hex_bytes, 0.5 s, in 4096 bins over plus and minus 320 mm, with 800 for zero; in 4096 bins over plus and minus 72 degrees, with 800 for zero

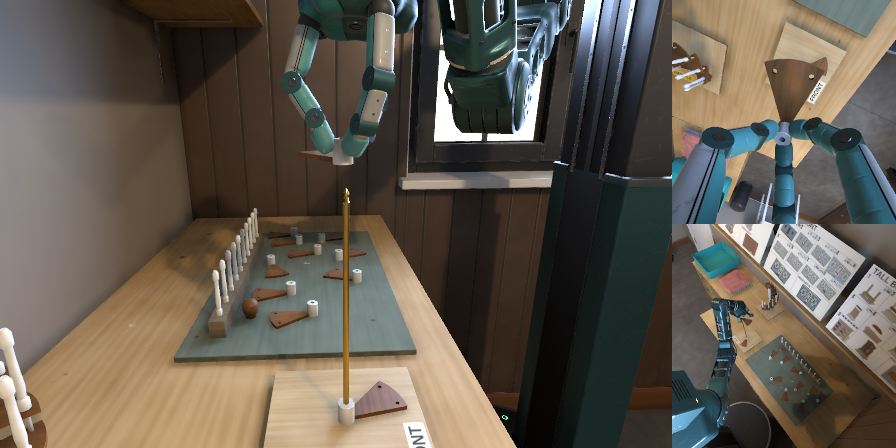R 7 25 345, -11 98 -16, 99 9 -9, 12, tips 0 -15 152, 12 7 152, -12 7 152. Base. Camera 337, 0 28 96, 100 1 0

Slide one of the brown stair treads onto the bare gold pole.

7F380A8277EB8217D3FF98008008008037F9800800800800800800800
